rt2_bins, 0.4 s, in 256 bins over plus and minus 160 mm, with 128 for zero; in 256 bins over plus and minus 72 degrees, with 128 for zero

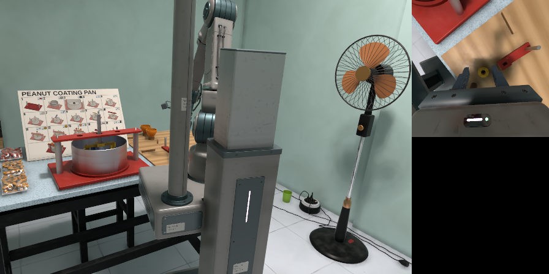R 389 34 83, 7 25 -97, 96 -27 0, 52. Base. Camera -785 360 489, 89 -36 -29, -35 -93 7

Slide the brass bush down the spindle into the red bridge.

0 129 115 107 128 128 128 135 128 128 128
